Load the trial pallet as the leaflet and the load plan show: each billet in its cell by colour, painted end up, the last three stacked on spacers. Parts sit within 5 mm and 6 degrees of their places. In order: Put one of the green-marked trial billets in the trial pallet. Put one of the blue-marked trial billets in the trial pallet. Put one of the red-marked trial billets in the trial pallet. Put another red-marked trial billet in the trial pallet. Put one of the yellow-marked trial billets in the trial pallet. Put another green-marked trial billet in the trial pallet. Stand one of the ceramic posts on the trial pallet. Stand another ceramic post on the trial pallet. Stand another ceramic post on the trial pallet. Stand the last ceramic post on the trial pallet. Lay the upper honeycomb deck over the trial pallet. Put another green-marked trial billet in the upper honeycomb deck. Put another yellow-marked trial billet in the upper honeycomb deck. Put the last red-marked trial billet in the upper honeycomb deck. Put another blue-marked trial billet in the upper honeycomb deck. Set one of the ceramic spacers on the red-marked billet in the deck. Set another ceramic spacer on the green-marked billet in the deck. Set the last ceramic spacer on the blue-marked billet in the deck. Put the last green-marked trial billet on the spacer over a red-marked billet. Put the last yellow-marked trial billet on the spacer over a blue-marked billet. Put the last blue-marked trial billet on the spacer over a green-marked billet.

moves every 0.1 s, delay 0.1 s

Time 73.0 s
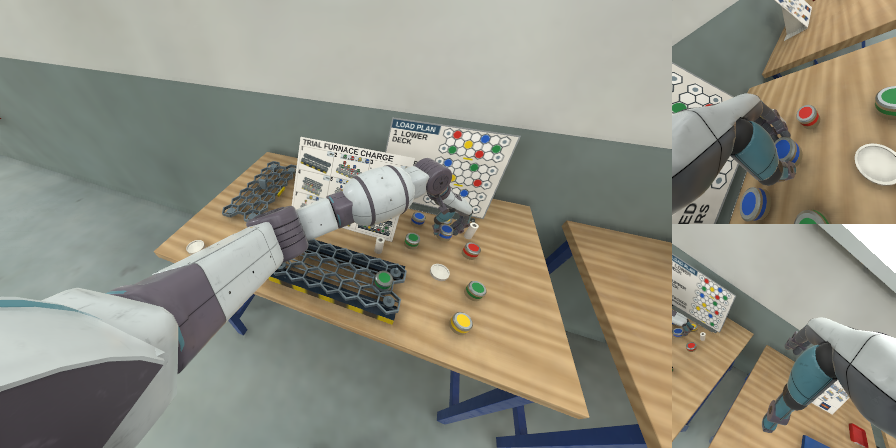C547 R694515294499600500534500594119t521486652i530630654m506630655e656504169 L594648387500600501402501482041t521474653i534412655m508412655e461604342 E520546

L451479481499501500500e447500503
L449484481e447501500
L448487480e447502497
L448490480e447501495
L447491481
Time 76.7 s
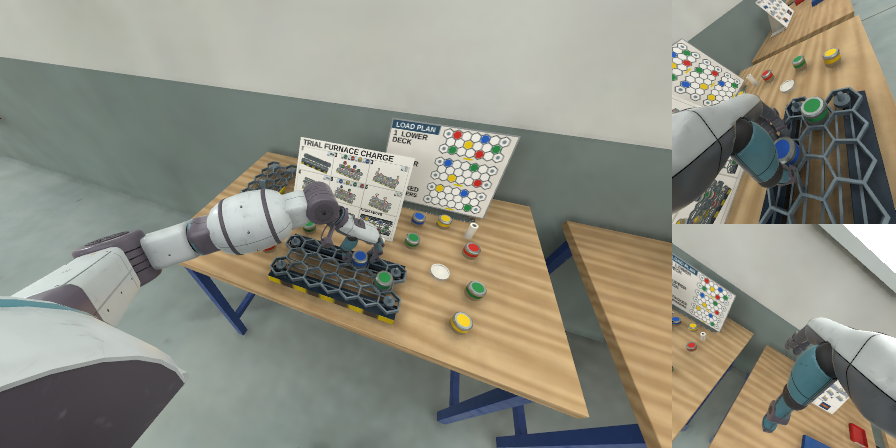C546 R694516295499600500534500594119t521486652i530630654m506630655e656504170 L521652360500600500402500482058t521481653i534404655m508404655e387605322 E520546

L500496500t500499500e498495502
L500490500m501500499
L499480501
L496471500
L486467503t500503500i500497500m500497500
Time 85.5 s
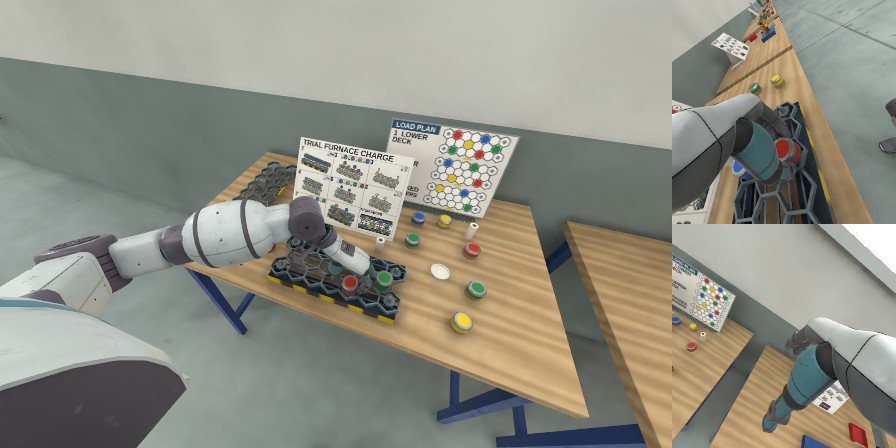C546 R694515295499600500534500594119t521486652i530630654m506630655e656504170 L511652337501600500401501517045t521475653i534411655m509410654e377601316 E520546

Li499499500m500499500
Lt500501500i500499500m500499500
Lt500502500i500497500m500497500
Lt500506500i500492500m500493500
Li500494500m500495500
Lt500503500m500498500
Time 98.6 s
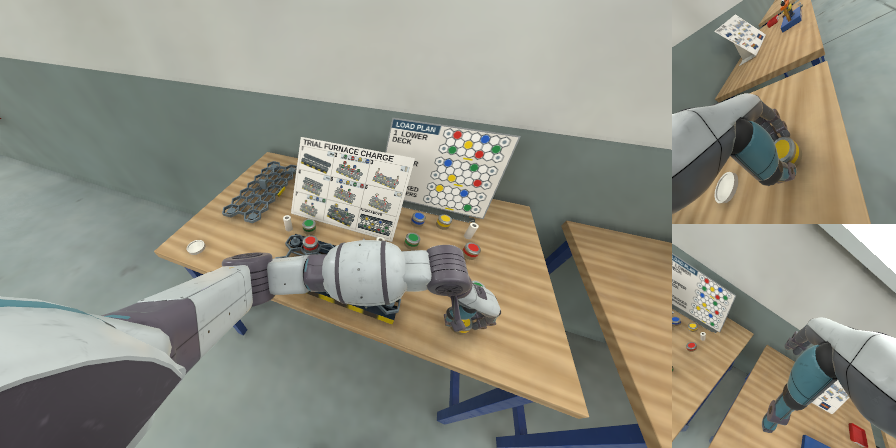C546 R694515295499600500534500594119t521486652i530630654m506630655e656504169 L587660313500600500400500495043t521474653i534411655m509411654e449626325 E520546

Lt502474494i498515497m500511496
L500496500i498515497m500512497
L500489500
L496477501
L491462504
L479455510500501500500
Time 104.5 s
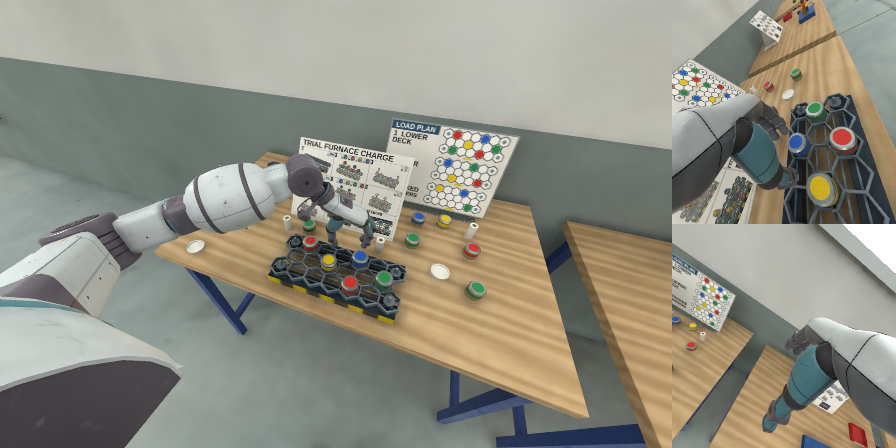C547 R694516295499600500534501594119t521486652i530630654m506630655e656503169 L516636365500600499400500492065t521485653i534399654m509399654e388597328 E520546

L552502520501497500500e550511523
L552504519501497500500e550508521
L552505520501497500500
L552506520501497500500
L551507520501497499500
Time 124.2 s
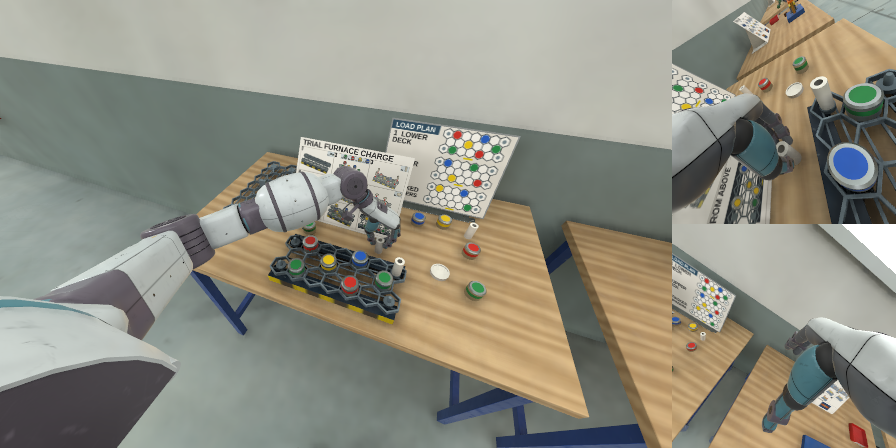C546 R694515295499600500534500594119t521486652i530630654m506630655e656504170 L539656379501600500400501508021t521465653i534426655m509424655e412605335 E520546

Lt501488497m500506498
L500496500
L500489500t501489497i499505498
L499475497t501488497m500506498
L498462492500501500500
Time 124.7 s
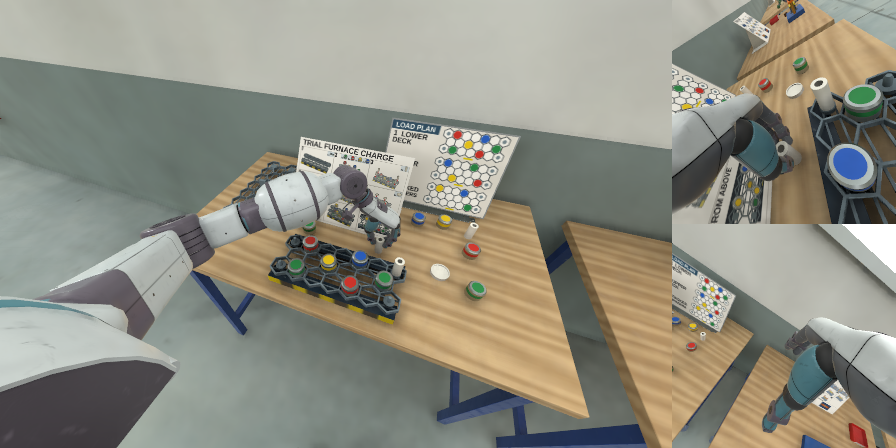C547 R694515294499600500534500594119t521486652i530630654m506630655e656504169 L539653379501600500400501508018t522463653i534425654m509425654e412604336 E520546

L495456481t501488497i499506498
L492458467500502501500t501486497i499507498m499507497e483484502
L490465455t502484496i498508498m499508497e478487499
L491472447499502500500t502483496e479491496
L492481442498502500500m500509496
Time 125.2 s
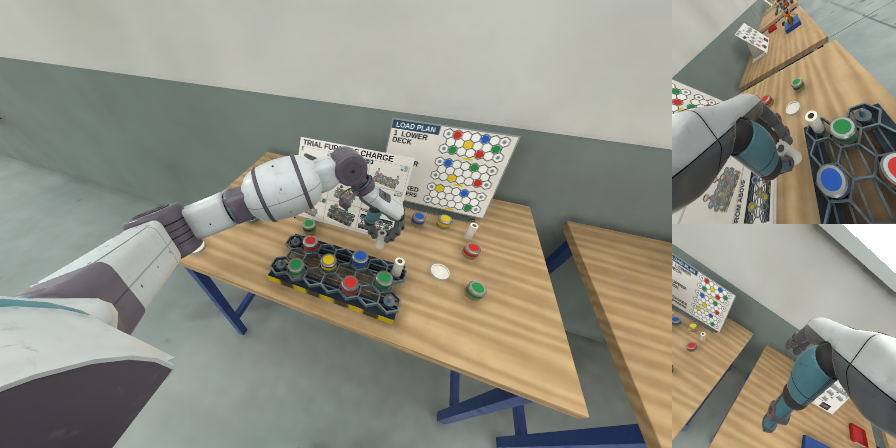C546 R694515295499600500534500594119t521486652i530630654m506630655e656504170 L536633365500600501401500510017t522462653i534425655m509425655e403598336 E520546

L495484441499503500500
L501490441499503500500
L507496441499504500500
L511506448
L513518460499503500500
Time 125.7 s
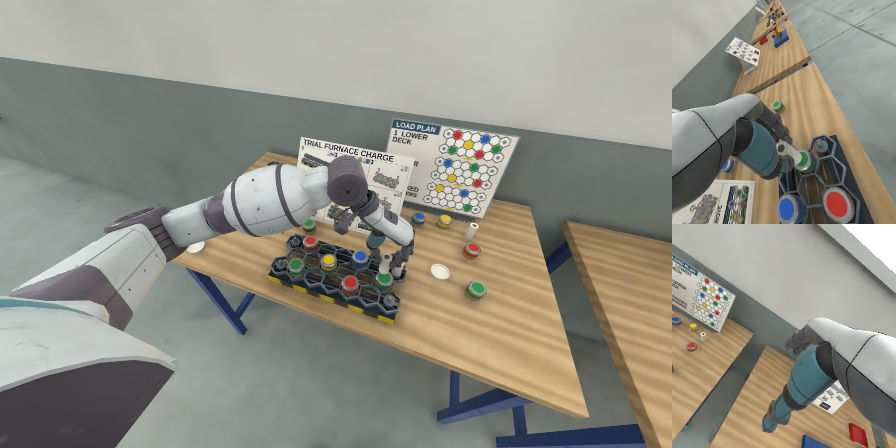C546 R694515295499600500534500594119t521486652i530630654m506630655e656504170 L536629333500600501401500516017t522462653i534425655m509425654e401600334 E520546

L511523475
L506520488
L502512497
L500506500
hold
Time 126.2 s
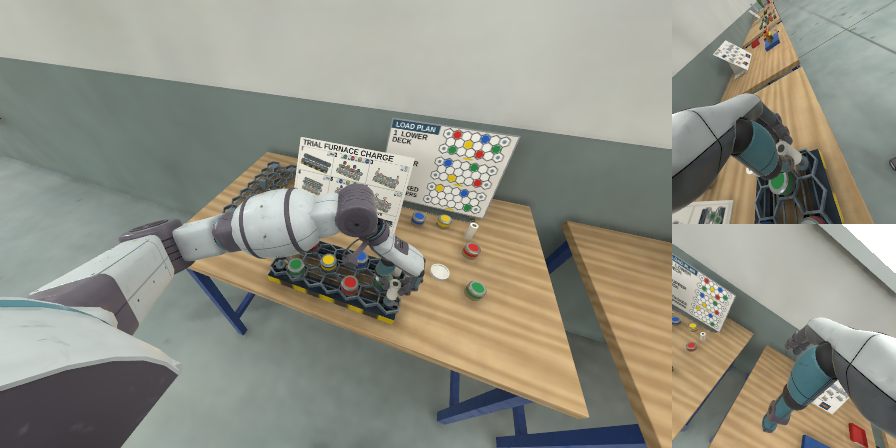C547 R694515294499600500534500594119t521486652i530630654m506630655e656504169 L539637326500600500401500517017t522462653i534425655m509425654e403605331 E520546

hold
hold
L500504500
L500508500
L500512500
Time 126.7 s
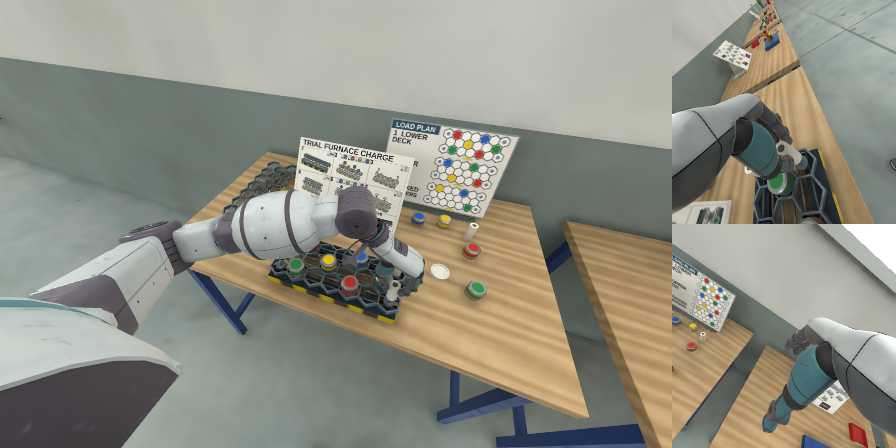C546 R694515295499600500534500594119t521486652i530630654m506630655e656504169 L539639326500600500401500517017t522462653i534425655m509425654e403606331 E520546

L500512500
L500512500
L500511500
L500508500
L500505500t501488497i499507498m499506498
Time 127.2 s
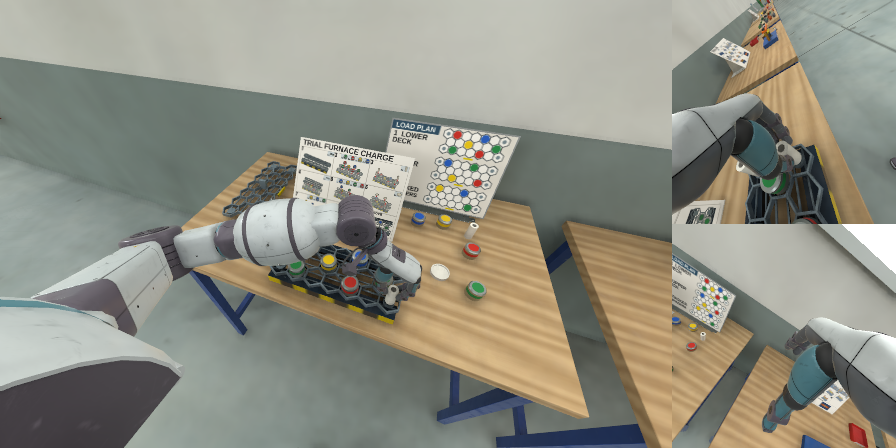C546 R694515295499600500534500594119t521486652i530630654m506630655e656504169 L539644326500600500401500517017t522462653i534425655m509425654e402608329 E520546

L500503500t500496499i500502499m500502499
Lt500501500i500499500m500499500
hold
Lt500501500i500499500m500499500
Li500499500m500499500
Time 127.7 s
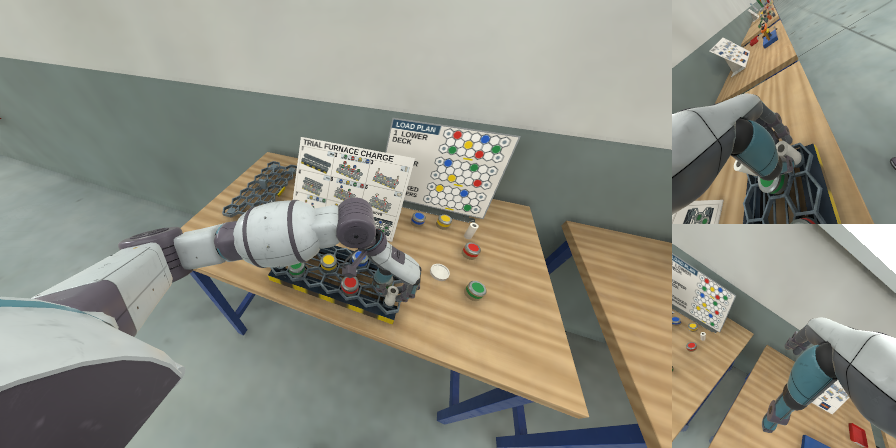C546 R694515295499600500534500594119t521486652i530630654m506630655e656504169 L539645326500600500401500517021t522464653i534423655m509424655e402608329 E520546

Lt500503500i500497500m500497500
Lt500507500i499491500m500491500
Lt500508500i499491500m500489500
Lt500504500i500494500m500493500
Lt500500499m500498500
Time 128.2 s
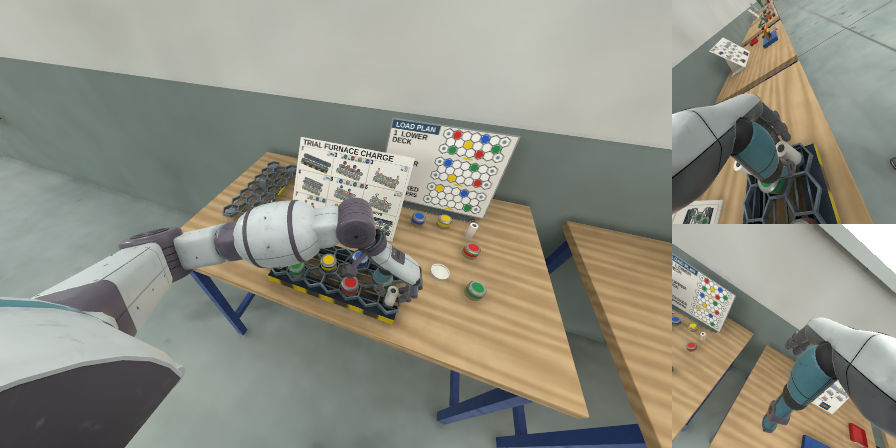C546 R694515295499600500534500594119t521486652i530630654m506630655e656504170 L539645326500600500401500517038t521472653i533414655m509413655e402608329 E520546

L500497500t500499500
L500490500t500499500
L501480501
L503470503
L511468509500498500500t500503500i500497500m500497500
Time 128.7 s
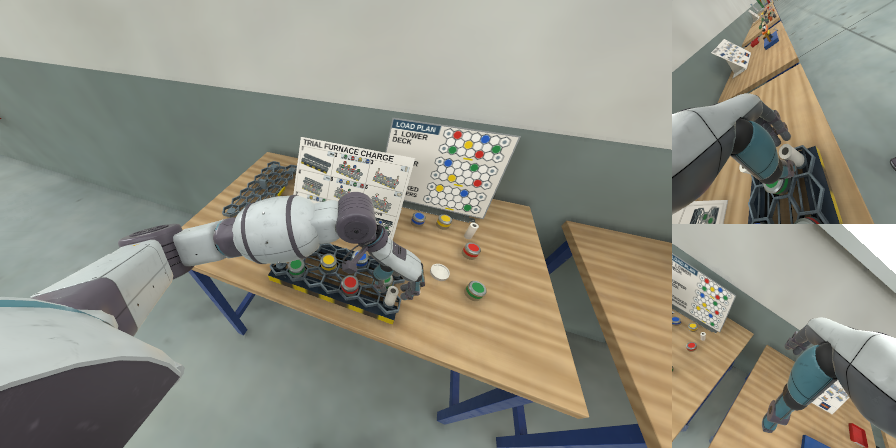C546 R694515294499600500534500594119t521486652i530630654m506630655e656504170 L540636327501600500401501517037t521470653i534413655m509413655e403606331 E520546

L524473519500495501500t500504500i500496500m500496500
L535483529500492501500e537495518
L543491535500490500500e542497517
L545496537500490500500
L546500536500491500500
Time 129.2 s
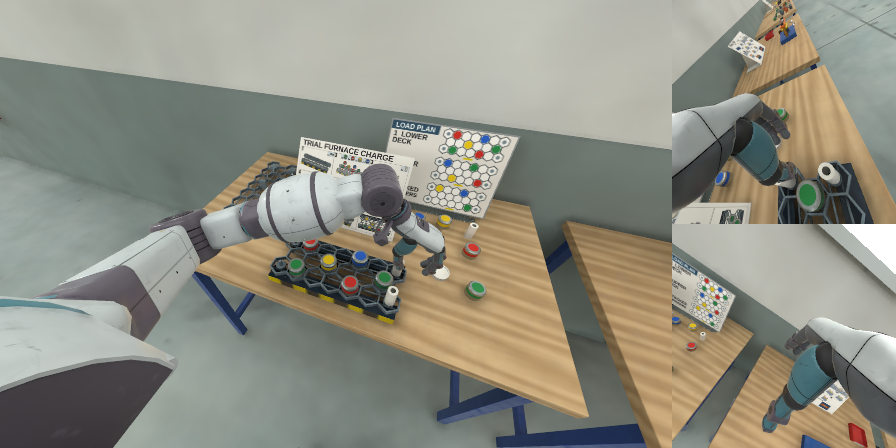C546 R694516295499600500534501594119t521486652i530630654m506630655e656503170 L556630340500600499400500504044t521474653i534410655m509410655e421604339 E520546

L546501537501491499500
L546502536501491499500
L546503537502492499500
L546504537502492499500
L546505537501492499500
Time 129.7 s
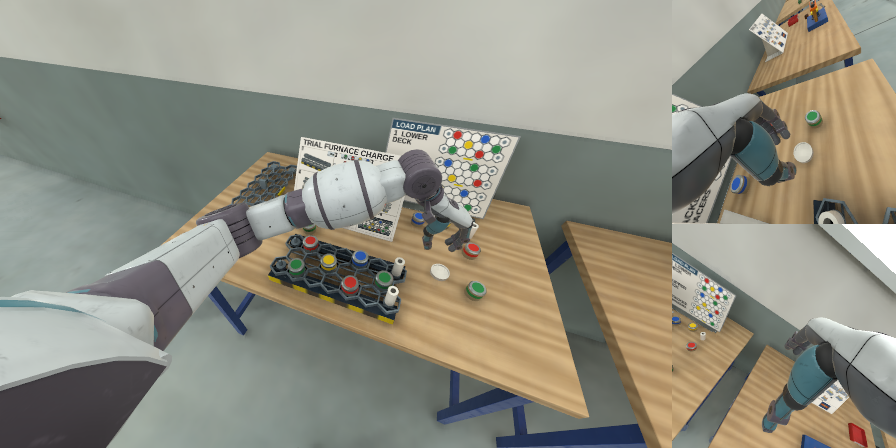C546 R694515295499600500534500594119t521486652i530630654m506630655e656503170 L582631361500600499401500488045t521474653i534410655m509409655e444603343 E520546

L546505536501492500500
L547505537502492500500
L546506537502491499500e547488501
L546506537502491499500
L545507537502490499500
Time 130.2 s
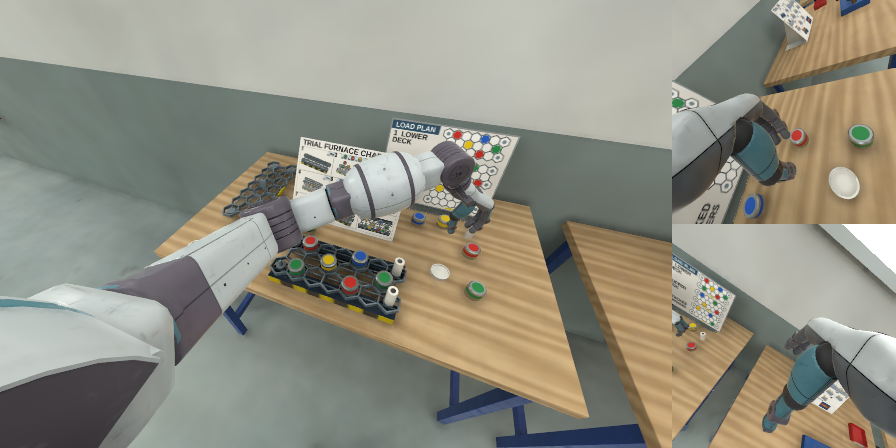C546 R694515295499600500534500594119t521486652i530630654m506630655e656503170 L602633377499600499403499476045t521474653i534410655m509409655e469597344 E520546

L545510536502489499500
L544513536502489499500
L540517532502490499500
L531524526502492499500e540488489
L519526517502495499500e525491493
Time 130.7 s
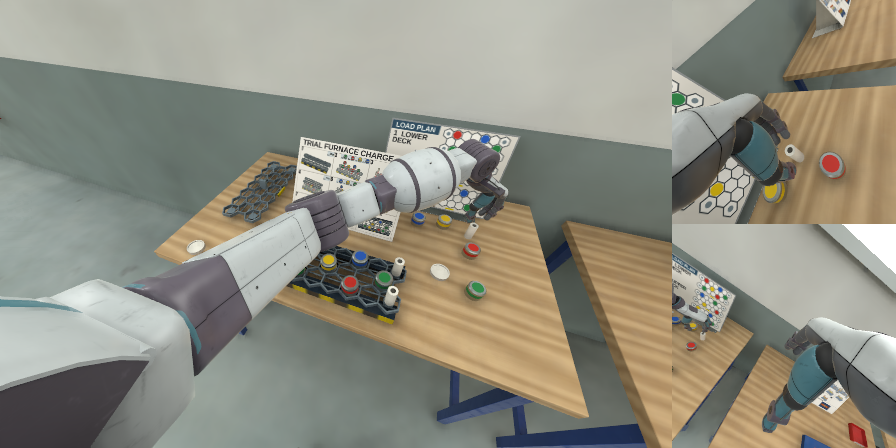C546 R694516295499600500534500594119t521486652i530630654m506630655e656503170 L624642394499600499409499459045t521474653i534410655m509409655e495591339 E520546

L508521509502497499500e510494498
L502513504e501498501
Le498501501
hold
hold
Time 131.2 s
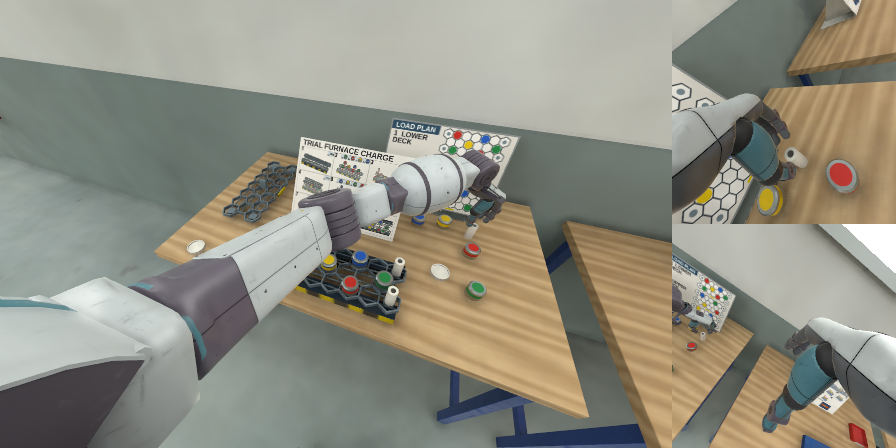C546 R694515295499600500534500594119t521486652i530630654m506630655e656504170 L625646396500600500409500458045t521474653i534410655m509409655e498589338 E520546

hold
hold
hold
L500508500e501498501
L501516500t500498500i500503500m500502500e502495502
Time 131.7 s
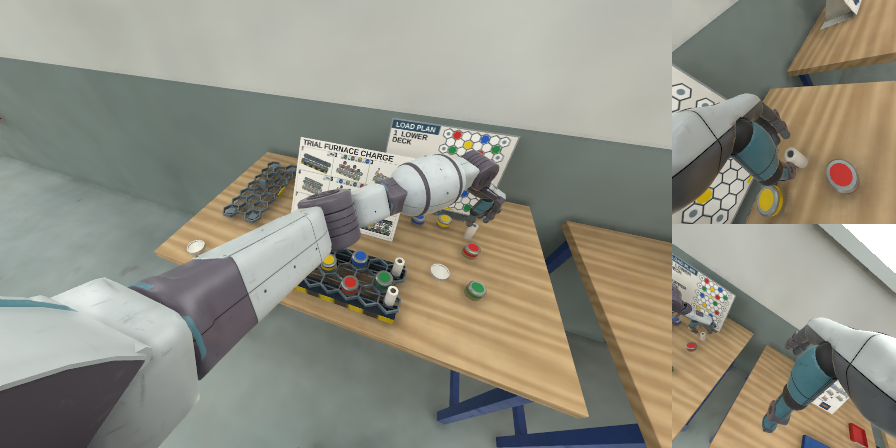C546 R694515295499600500534500594119t521486652i530630654m506630655e656504170 L625647396500600500409500458045t521474653i534410655m509409655e498589338 E520546

L501520500t500494500i500506500m500505500e502494502
L501518500i500506500m500505500e502495502
L500514500i500506500m500505500e501495502
L499510500t500497500i500506500m500505500e501497501
L500505500t500497500i500506500m500505500e500498501
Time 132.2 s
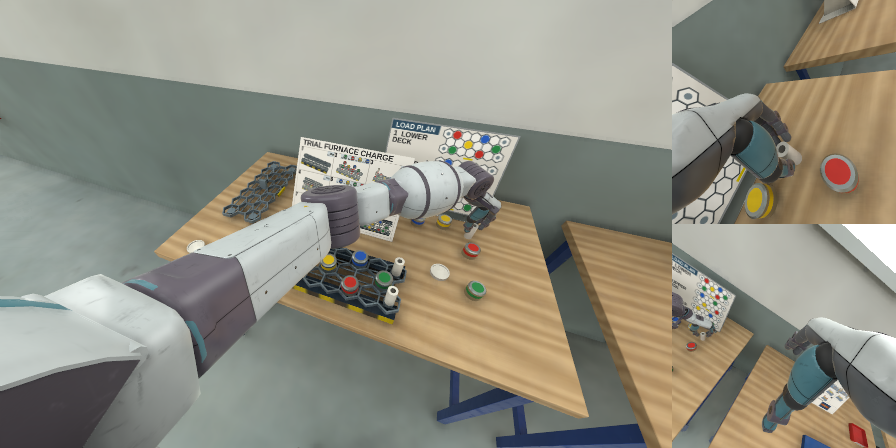C546 R694516295499600500534500594119t521486652i530630654m506630655e656504170 L626656396500600500409500458029t522468653i534419655m509417655e498586339 E520546

Lt500496500i500506500m500506500
Lt500496500i500506500m500506500
Lt500496500i500507500m500506500
Lt500496500i500507499m500506499
Lt500496499i499503499m500502499
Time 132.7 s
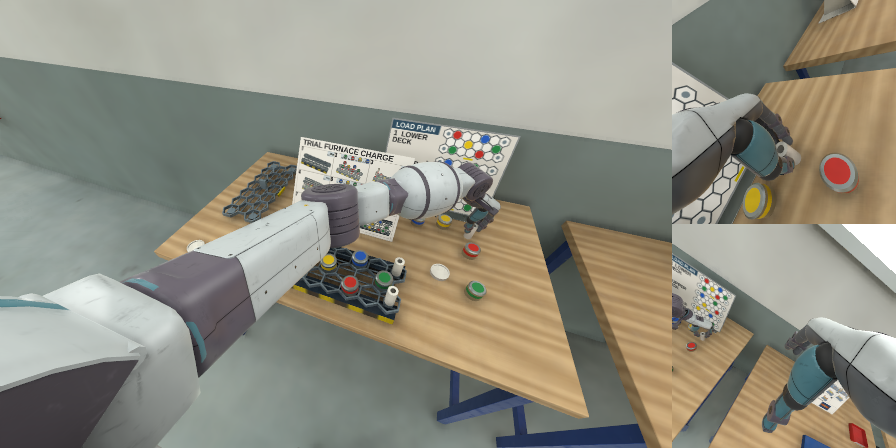C546 R694515295499600500534500594119t521486652i530630654m506630655e656504170 L626656396500600500409500458019t522465654i534427655m509424655e498586339 E520546

Lt501489497i499504498m500503498
Lt502482495i498506497m500506497
Lt502482495i499508497m499507497
L500496500t501482495i498510497m499509496
L500489500e498491505
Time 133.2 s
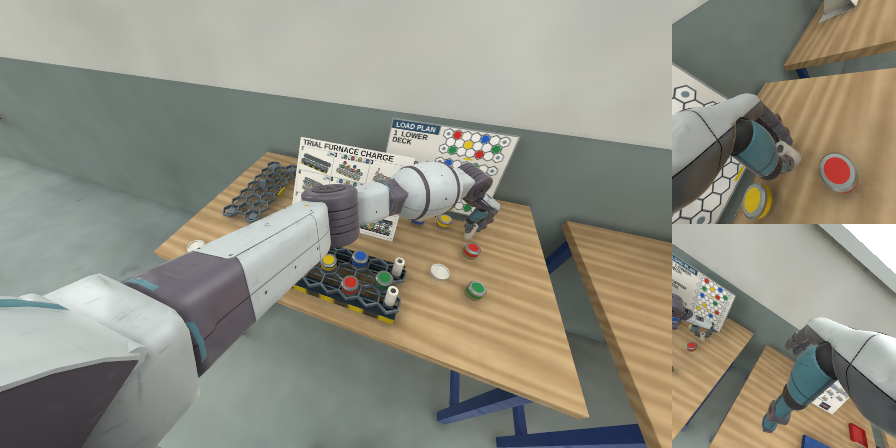C546 R694515295499600500534500594119t521486652i530630654m506630655e656504169 L626656396500600500409500458017t521462653i534426655m508424654e498586339 E520546

L495480499e490488510
L488470498500499500500e478487515
L474468496e463491519
L460471494500498500500e449494522
L449477494499497500500e440497521
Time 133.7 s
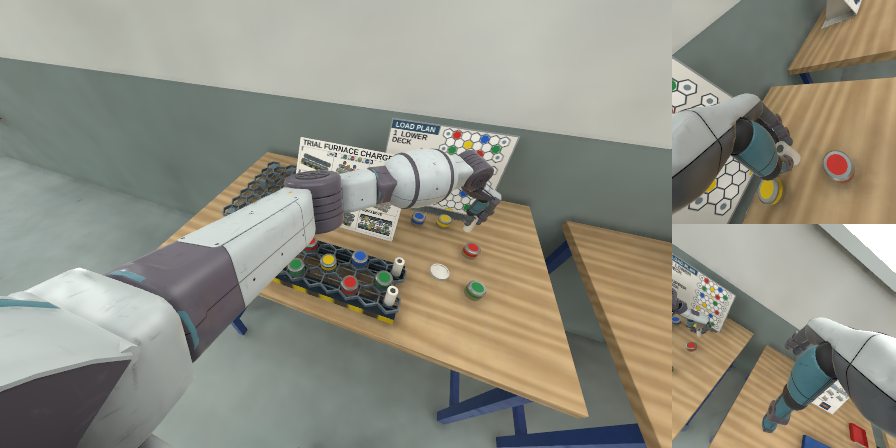C546 R694516295499600500534500594119t521486652i530630654m506630655e656504170 L614642394500600501410501455017t520463653i534427655m508424654e484581347 E520546

L445484493499496500500e438500517
L444488493499497501500e439500513
L444490493499497501500t503483496e441499509
L443491494e441499505
L443492494499498500500e442498502
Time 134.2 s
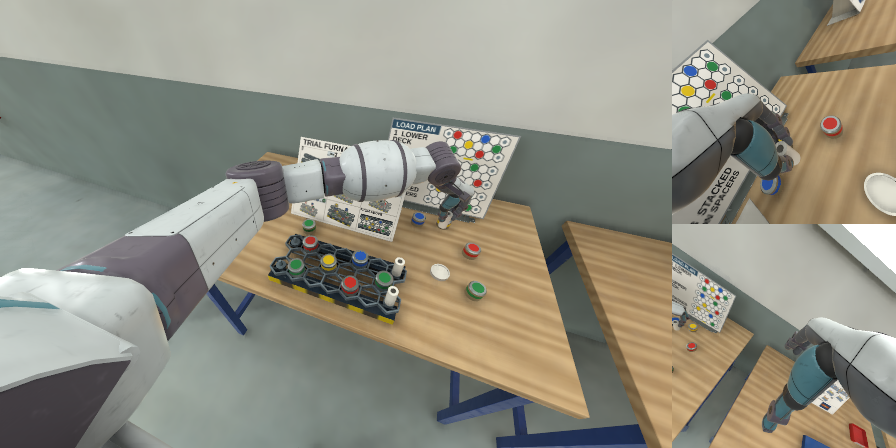C546 R694515294499600500534500594119t521486652i530630654m506630655e656504169 L589636391500600501413501451017t521463653i534427655m508424654e453581353 E520546

L442492494499497500500
L442494494499497501500
L442495494499498501500
L443495495499498501500e445494493
L442494495499498501500e445492491
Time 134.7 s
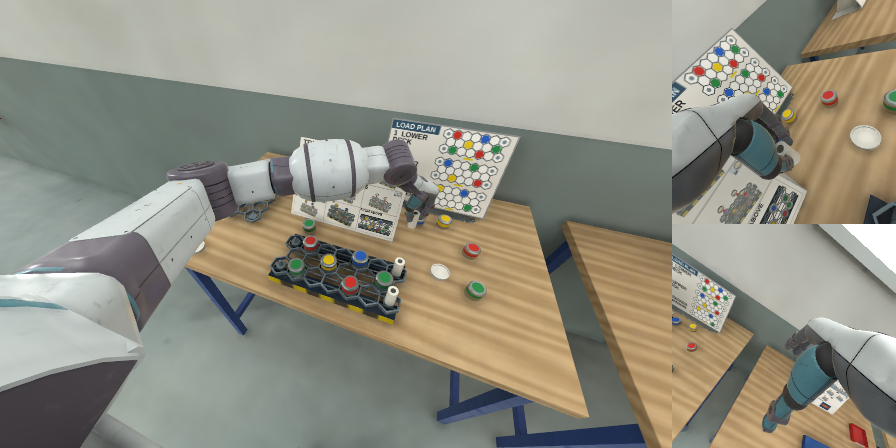C546 R694515294499600500534500594119t521486652i530630654m506630655e656504169 L558633388501600502415501447017t521462653i534427655m508424654e424580351 E520546

L442495495499498501500e446491488
L442495495499498501500e447492485
L442495496499498500500e448490483
L442496496499498500500t504483495m500508497e448490480
L442496496499498501500e449488478
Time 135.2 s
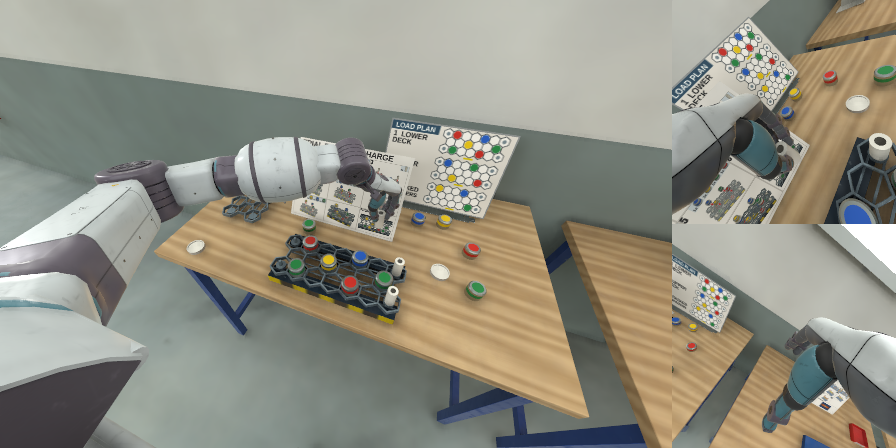C546 R694515294499600500534500594119t521486652i530630654m506630655e656504169 L532631385501600501417501444017t521463653i534427655m508424654e397575343 E520546

L443496496499497501500e451487476
L442497495e452486474
L442498495499497500500e452485471
L442497496e454484469
L443498497500497500500e457483468
